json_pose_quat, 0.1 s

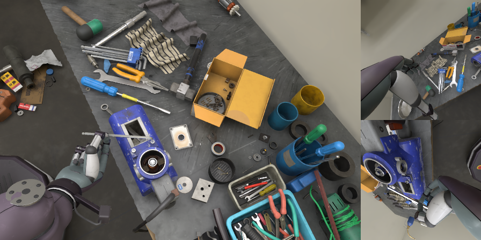R 617 -139 140, 68 73 4, 2 4 -100, 0, tips 17 38 121, 17 52 122, 7 38 65, -10 36 58, -23 36 52. L 611 174 333, 0 0 -100, -100 0 0, 114, tips 15 24 137, 21 -109 141, 4 -109 140, -13 -110 136, -28 -111 118. Camera 622 -392 690, 26 33 -91, 87 -49 7
{"right": {"position": [0.617, -0.139, 0.140], "rotation": [0.674, -0.642, 0.257, -0.260], "gripper": 0.000, "thumb": [0.017, 0.038, 0.121], "index": [0.017, 0.052, 0.122], "middle": [0.007, 0.038, 0.065], "ring": [-0.010, 0.036, 0.058], "little": [-0.023, 0.036, 0.052]}, "left": {"position": [0.611, 0.174, 0.333], "rotation": [0.000, 0.707, -0.707, -0.001], "gripper": 0.114, "thumb": [0.015, 0.024, 0.137], "index": [0.021, -0.109, 0.141], "middle": [0.004, -0.109, 0.140], "ring": [-0.013, -0.110, 0.136], "little": [-0.028, -0.111, 0.118]}}

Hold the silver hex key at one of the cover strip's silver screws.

{"right": {"position": [0.614, -0.143, 0.141], "rotation": [0.680, -0.649, 0.240, -0.242], "thumb": [0.017, 0.052, 0.112], "index": [0.019, 0.040, 0.116], "ring": [-0.010, 0.036, 0.057], "little": [-0.023, 0.035, 0.052]}, "left": {"rotation": [0.000, 0.707, -0.707, 0.000]}}
